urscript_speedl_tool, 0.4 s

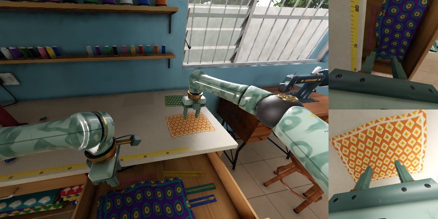R 150 387 484, 0 100 0, 98 0 19, 58. L -158 382 172, 1 100 0, 17 0 -98, 40. Base. Head -10 35. Camera 587, 0 57 82, 100 0 0

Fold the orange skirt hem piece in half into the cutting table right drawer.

speedl(in_tool([0.025, 0.003, 0.090, 0.00, 0.00, -0.02]), a=5) # right
rq_move(120) # right
speedl(in_tool([0.000, 0.000, 0.000, 0.00, 0.00, 0.00]), a=5) # left
rq_move(162) # left
set_base([0.000, 0.000, 0.000])
set_head([0.00, 0.00])
